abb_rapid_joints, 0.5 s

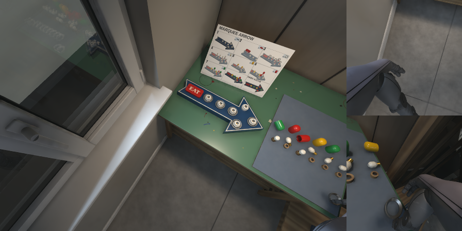R joints -53 45 55 6 -23 133, -96 -765 859, 0 0 -100, -31 -95 0, 67, tips 15 6 124, 24 88 125, 5 88 125, -11 40 66, -27 38 59. L joints -34 0 51 6 -32 0, -168 256 660, -79 -9 -61, -61 -3 79, 96, tips 15 12 123, 26 -105 124, 5 -106 125, -16 -106 122, -40 -102 103. Torso joints 646. Base. Camera 214 -15 1733, 35 -10 -93, -27 -96 0
T_ROB_R: MoveAbsJ [-53.0,45.4,54.7,6.4,-23.1,133.4], vmax, fine, tool0;
T_ROB_R: g_MoveTo 67.0;
T_ROB_R: Set_thumb [15.1,6.0,124.3];
T_ROB_R: Set_index [24.2,87.7,125.4];
T_ROB_R: Set_middle [5.0,88.3,125.2];
T_ROB_R: Set_ring [-11.3,40.2,65.9];
T_ROB_R: Set_little [-27.1,37.9,59.3];
T_ROB_L: MoveAbsJ [-34.5,0.1,50.7,6.1,-31.8,-0.3], vmax, fine, tool0;
T_ROB_L: g_MoveTo 96.0;
T_ROB_L: Set_thumb [15.0,12.1,123.1];
T_ROB_L: Set_index [25.9,-105.5,124.4];
T_ROB_L: Set_middle [5.0,-106.2,125.3];
T_ROB_L: Set_ring [-16.1,-106.4,121.7];
T_ROB_L: Set_little [-39.7,-102.0,103.2];
Set_torso [646.2];
Set_base [0.0,0.0,0.0];

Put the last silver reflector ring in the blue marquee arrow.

T_ROB_R: MoveAbsJ [-49.0,43.8,51.0,6.8,-22.4,129.7], vmax, fine, tool0;
T_ROB_R: g_MoveTo 66.6;
T_ROB_R: Set_thumb [15.0,6.3,124.3];
T_ROB_R: Set_index [24.5,87.0,125.3];
T_ROB_R: Set_middle [5.0,88.1,125.2];
T_ROB_R: Set_ring [-11.3,40.2,66.0];
T_ROB_R: Set_little [-27.4,37.8,59.4];
T_ROB_L: MoveAbsJ [-34.5,0.1,50.8,6.1,-31.8,-0.3], vmax, fine, tool0;
T_ROB_L: Set_thumb [15.0,12.0,123.1];
T_ROB_L: Set_index [25.9,-105.4,124.4];
Set_base [0.0,-0.1,0.0];
